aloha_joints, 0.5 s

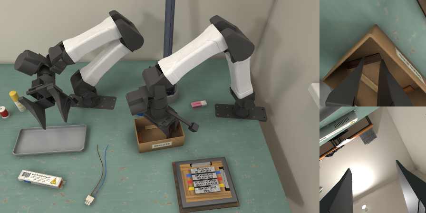R joints -61 -54 161 23 17 -19, 265 -341 127, 94 28 -18, -21 92 33, 75. L joints 66 20 100 67 86 -64, 210 33 39, -11 8 -99, 76 -64 -13, 27. Camera 735 34 795, -65 -5 -76, -9 100 1
[1.151, 0.353, 1.745, 1.161, 1.504, -1.119, 0.36, -1.060, -0.941, 2.807, 0.409, 0.289, -0.337, 1.00]

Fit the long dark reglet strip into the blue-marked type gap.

[1.118, 0.374, 1.700, 1.142, 1.511, -0.664, 0.36, -1.060, -0.941, 2.807, 0.409, 0.289, -0.337, 1.00]
